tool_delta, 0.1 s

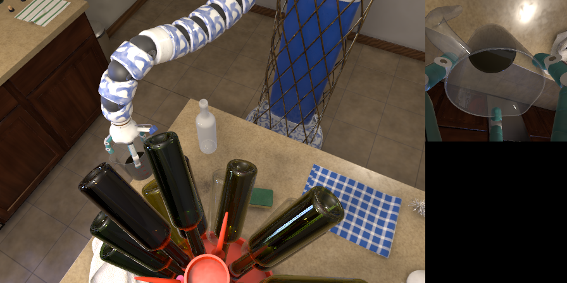R -312 879 496, -7 99 -12, -51 -14 -85, 111, tips 0 -63 147, 53 31 147, -56 33 147. Camera 1102, -4 86 51, 100 4 0

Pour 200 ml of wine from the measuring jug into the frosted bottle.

R503502472502505525485t501533497i456474490m543477494
